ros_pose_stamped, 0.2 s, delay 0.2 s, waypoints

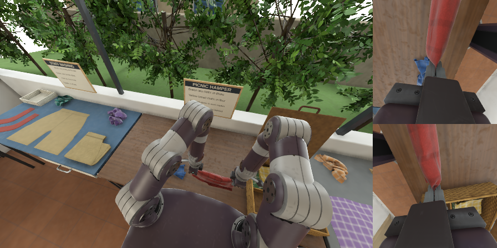R 314 -194 183, 0 0 -100, 100 -3 0, 6. L 318 50 184, 0 -1 -100, -100 3 0, 7. Base. Head 15 48. Camera 19 20 960, 64 17 -75, 26 -97 0
right_pose: {position: {x: 0.3141, y: -0.1944, z: 0.1830}, orientation: {x: -0.719, y: -0.695, z: -0.001, w: 0.000}}
right_gripper: {position: 0.0063}
left_pose: {position: {x: 0.3181, y: 0.0498, z: 0.1839}, orientation: {x: 0.696, y: -0.718, z: 0.004, w: 0.002}}
left_gripper: {position: 0.0067}
base: {forward: 0.0000, left: 0.0000, turn_left: 0.000}
head: {pan: 0.262, tilt: 0.839}

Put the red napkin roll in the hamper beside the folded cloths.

right_pose: {position: {x: 0.3134, y: -0.1951, z: 0.1830}, orientation: {x: -0.719, y: -0.695, z: -0.004, w: -0.001}}
right_gripper: {position: 0.0061}
left_pose: {position: {x: 0.3174, y: 0.0500, z: 0.1842}, orientation: {x: 0.695, y: -0.719, z: 0.008, w: 0.000}}
left_gripper: {position: 0.0059}
base: {forward: -0.0005, left: -0.0157, turn_left: 0.001}
